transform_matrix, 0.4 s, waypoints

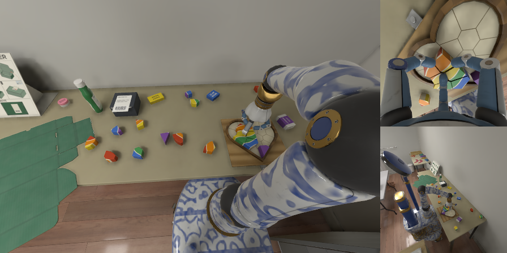R 351 -132 35, 0 0 -100, -97 -26 0, 34, tips 0 -25 132, 22 12 133, -22 12 132. Base. Camera 13 146 535, 59 -4 -81, -6 -100 0
matrix: 0.262 -0.965 0.001 0.351 -0.965 -0.262 -0.005 -0.132 0.005 0.000 -1.000 0.035; gripper: 0.034; thumb: 0.000 -0.025 0.132; index: 0.022 0.012 0.133; middle: -0.022 0.012 0.132
base: 0.000 0.000 0.000

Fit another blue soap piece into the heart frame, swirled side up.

matrix: 0.262 -0.965 0.001 0.351 -0.965 -0.262 -0.005 -0.131 0.005 0.000 -1.000 0.036; gripper: 0.040; thumb: 0.000 -0.028 0.132; index: 0.025 0.014 0.133; middle: -0.025 0.014 0.132
